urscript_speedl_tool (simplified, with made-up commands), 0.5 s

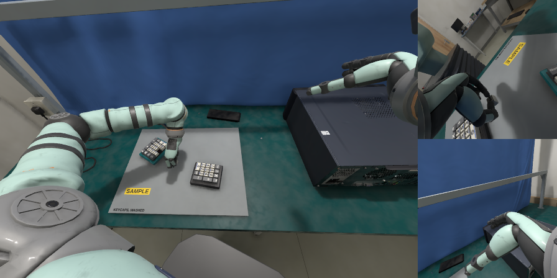R 199 154 245, -45 56 70, 83 -4 56, 81, tips 13 -10 103, 18 89 104, 3 90 105. L -164 523 316, 1 100 -1, 16 0 99, 6, tips 14 -26 91, 15 -49 92, 5 -38 54. Base. Camera 594, -5 77 63, 100 6 0

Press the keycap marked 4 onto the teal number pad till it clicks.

right: speedl(in_tool([0.000, 0.000, 0.000, 0.00, 0.00, 0.00]), a=5)
right: rq_move(0)
right: set_thumb([0.000, 0.000, 0.000])
right: set_index([0.000, 0.000, 0.000])
right: set_middle([0.000, 0.000, 0.000])
left: speedl(in_tool([0.183, 0.105, 0.006, 0.00, -0.01, 0.65]), a=5)
left: rq_move(255)
left: set_thumb([0.000, 0.000, 0.000])
left: set_index([0.000, 0.000, 0.000])
left: set_middle([0.000, 0.000, 0.000])
set_base([0.000, 0.000, 0.000])
